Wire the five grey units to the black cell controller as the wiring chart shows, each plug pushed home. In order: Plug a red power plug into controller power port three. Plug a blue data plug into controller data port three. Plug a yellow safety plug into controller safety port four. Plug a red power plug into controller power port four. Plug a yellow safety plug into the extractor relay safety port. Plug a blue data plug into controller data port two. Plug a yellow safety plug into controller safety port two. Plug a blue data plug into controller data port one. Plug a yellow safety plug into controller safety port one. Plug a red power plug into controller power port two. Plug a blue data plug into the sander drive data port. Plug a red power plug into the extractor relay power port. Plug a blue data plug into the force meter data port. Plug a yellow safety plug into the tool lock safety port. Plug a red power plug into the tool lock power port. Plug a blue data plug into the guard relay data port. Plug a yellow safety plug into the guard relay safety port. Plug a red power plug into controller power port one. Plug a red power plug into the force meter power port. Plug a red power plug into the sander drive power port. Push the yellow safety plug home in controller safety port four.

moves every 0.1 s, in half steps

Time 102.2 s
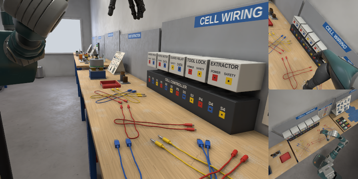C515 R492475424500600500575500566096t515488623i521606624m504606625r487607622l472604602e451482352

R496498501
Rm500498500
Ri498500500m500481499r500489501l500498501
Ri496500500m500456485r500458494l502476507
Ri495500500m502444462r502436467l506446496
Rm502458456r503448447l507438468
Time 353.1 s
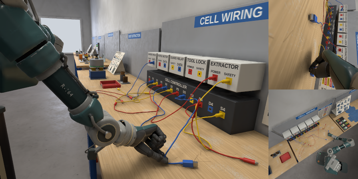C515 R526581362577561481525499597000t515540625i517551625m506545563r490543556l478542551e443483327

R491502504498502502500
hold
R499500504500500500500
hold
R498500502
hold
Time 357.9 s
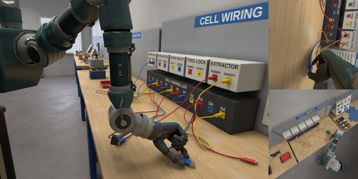C515 R540581362567561458554499584014t515527624i515567626m506544574r490540566l479539559e487469364

R498512500
hold
hold
Rt501504501i501494500
hold
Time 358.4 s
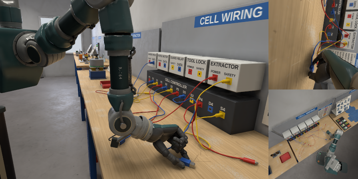C515 R540582362567561458554499584012t514528625i515566626m506544574r490540566l479539559e488470364

R498502500i501494500
Rt501506500i501492500
Rt501507499i501492499
Rt501507499i501491499
Rt501504500i502489499
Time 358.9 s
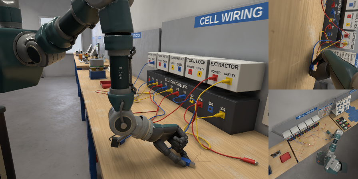C515 R540582362568561458554499584004t514534625i515562627m506544574r490540566l479539559e488470364

Rt502511497i503484495m500500499r500501499l500500499
Rt503522491i505474488m500500497r500500497l500500498
Rt504532485i507466482l501500497
Rm500500497r500500497
Ri507466483m500500497r500500497l501501497
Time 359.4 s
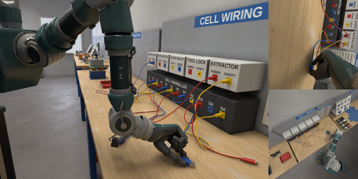C515 R541582362568561458554499584001t515536624i515560626m506544571r490540563l479539556e488470364

Rm500500497r500500497
Rm500500497r500500497l500500498
Rm500500497r500500497l500500498
R496492499
R496470499m500500497r500501497l500501498
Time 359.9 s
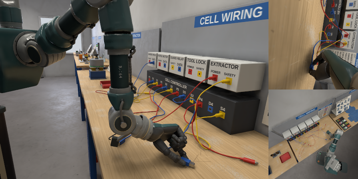C515 R540581362567561458554499584002t515536624i515560626m507544567r490540559l479540553e487469364

R498442500t503527488i506469485m500500497e467450499
R496424501t502519493i504477491l500501498
R496424501t502514495i503482493m500500497r500501499
R498436500m500501498l500501499
R502456502i503482494r499501499
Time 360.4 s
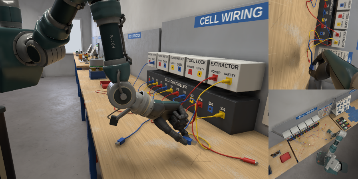C515 R540563362567561458554499584003t515534624i516559626m507545563r490541557l478541551e476454366

R500480502t502516495r499501499
hold
hold
B501501500
B506506500
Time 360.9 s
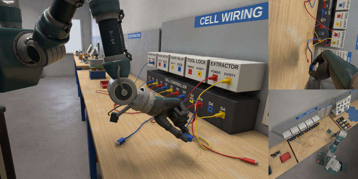C515 R540562362567561458554499584004t515534624i516559626m507545562r490542556l478542551e475452366

B515516500
B526527500
B534536500
B539540500
B540542500
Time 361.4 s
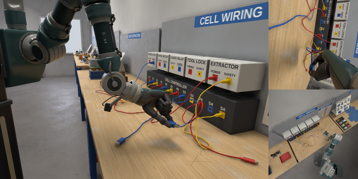C515 R531561384567561458554499584004t515534624i516559626m507545562r490542556l478542551e467451386

B537539500
B532533500
B524525500
B514515500
hold
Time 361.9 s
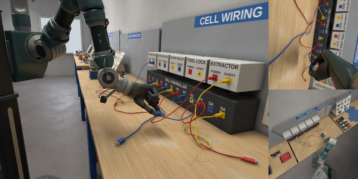C515 R524561403567561458554500584004t515534624i515559626m507545562r490542556l478542551e459452406

hold
hold
hold
R495494505500500500500
hold
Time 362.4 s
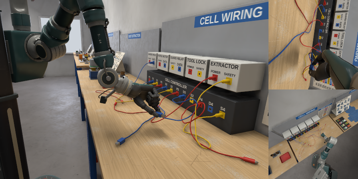C515 R524561401567561458554499584004t515534624i515559626m507545562r490542556l478542551e459452406

hold
hold
R498490539500494502500
R498478580503488504500
R497468607506482509500
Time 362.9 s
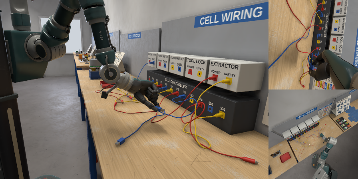C515 R524559413568564463549499587004t515534624i516559626m507545562r490542556l478542551e458449409

R500466618509476516500
R501466624511472526500t503518494i503482493r500501500e466478495
R500466618513472532500t503521492i504479491
R500472582509480525500t503524491i504476490
R501484547505488515500t504527489i505473488
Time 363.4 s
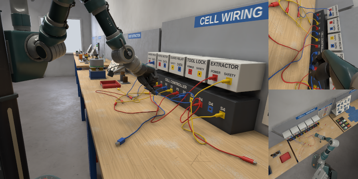C515 R524552441558580482529500596003t514534624i519559626m507545562r490543556l478542551e450444407

R501490533504492509500t503524491
R499492533504492507500t503516495i500482493r500501499
R499492533504492507500t503515495i501482494
R498490531504492507500
R498490531504492509500
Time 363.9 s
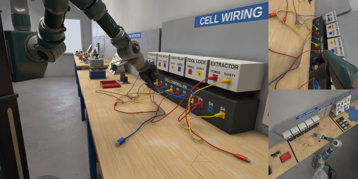C515 R525549449552585489522499597004t514534624i515559627m507545562r490543556l478542551e447454392

R497490537504490509500e508596429
R496482572502482508500e537568480
R496472611499472506500
R497468627499468496500t503517495i503482493
R495470626500470482500t503518494i504481492
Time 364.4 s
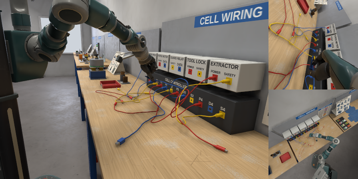C515 R525544474552586500501499600004t514533625i516558626m507545562r490543556l478542551e457473385

R494472622502472469500t503522493i504478491
R492474620505472464500t504526491i505474489
R492474622507472464500t504529488i503471486
R495472624507472466500t505532486i505468484
R509474623507474474500t504529488i505471486e572586555
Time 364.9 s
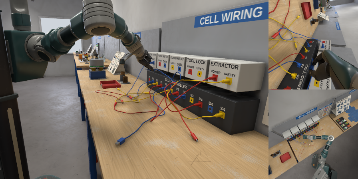C515 R525536508573566519475499597003t513534625i517558626m507545562r490543556l478542551e473481398

R524478618505476485500t504526490i504474488e568590566
R543490591504484491500t505529488i505471486
R555500558503492495500t505532486i505468484
R539502529502496498500t505533485i506467483
R512500508t505531487i506469485
